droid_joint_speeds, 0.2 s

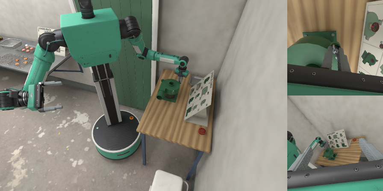R joints 18 37 7 118 -62 79 -19, 480 -226 615, 9 99 -11, 91 -13 -40, 110. L joints -32 18 54 100 36 -93 83, 141 655 158, 0 -1 -100, 79 61 0, 12. Torso joints 888. Base. Camera 1116 -29 1151, -66 22 -72, 34 94 -2

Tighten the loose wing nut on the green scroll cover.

[0.00, 0.00, 0.00, 0.00, 0.00, 0.00, 0.00, 0.00, -0.13, 0.07, -0.07, 0.00, 0.15, 0.12, -0.47, 1.00, 0.000, 0.000, 0.000, 0.00]
